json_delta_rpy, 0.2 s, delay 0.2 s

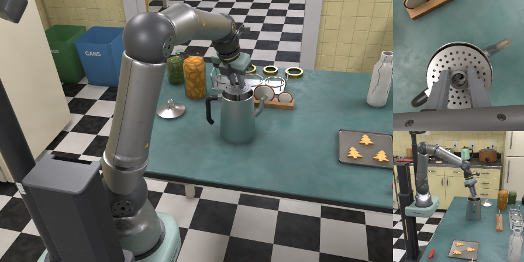R 525 -183 204, 33 -12 -94, -36 -93 0, 23. Camera -534 -394 820, 76 26 -59, 27 -96 -7

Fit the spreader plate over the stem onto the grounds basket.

{"arm": {"position": {"x": 0.3, "y": 0.0, "z": -9.7}, "grip": 0.00}}
